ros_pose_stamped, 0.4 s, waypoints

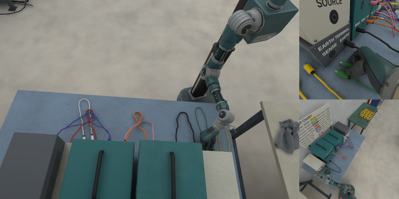R 538 -426 13, 56 -4 -83, -9 -100 0, 6, tips 16 32 124, 16 63 124, 7 43 70, -9 40 62, -21 39 56. Base. Camera 689 -917 1108, -44 22 -87, 31 95 8
pose: {position: {x: 0.5381, y: -0.4261, z: 0.0135}, orientation: {x: 0.956, y: -0.042, z: 0.291, w: 0.010}}
gripper: {position: 0.0064}
thumb: {thumb_x: 0.0164, thumb_y: 0.0316, thumb_z: 0.1236}
index: {index_x: 0.0160, index_y: 0.0626, index_z: 0.1243}
middle: {middle_x: 0.0065, middle_y: 0.0433, middle_z: 0.0704}
ring: {ring_x: -0.0094, ring_y: 0.0399, ring_z: 0.0617}
little: {little_x: -0.0212, little_y: 0.0395, little_z: 0.0557}
base: {forward: 0.0000, left: 0.0000, turn_left: 0.000}

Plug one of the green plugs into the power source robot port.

pose: {position: {x: 0.5384, y: -0.4258, z: 0.0154}, orientation: {x: 0.956, y: -0.042, z: 0.291, w: 0.011}}
gripper: {position: 0.0090}
thumb: {thumb_x: 0.0163, thumb_y: 0.0294, thumb_z: 0.1230}
index: {index_x: 0.0160, index_y: 0.0644, index_z: 0.1243}
middle: {middle_x: 0.0065, middle_y: 0.0433, middle_z: 0.0713}
ring: {ring_x: -0.0094, ring_y: 0.0400, ring_z: 0.0626}
little: {little_x: -0.0212, little_y: 0.0395, little_z: 0.0567}
base: {forward: 0.0001, left: 0.0000, turn_left: 0.000}
